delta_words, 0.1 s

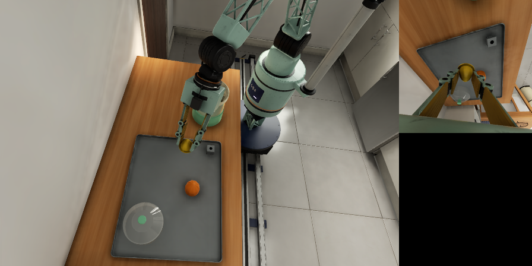R 32 753 424, -20 90 -39, 90 0 -44, 42. Base. Camera 903, 9 85 52, 99 -10 0

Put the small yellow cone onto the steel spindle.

R right 15 up 33 away 38 tipaway 0 close 9 B500500500
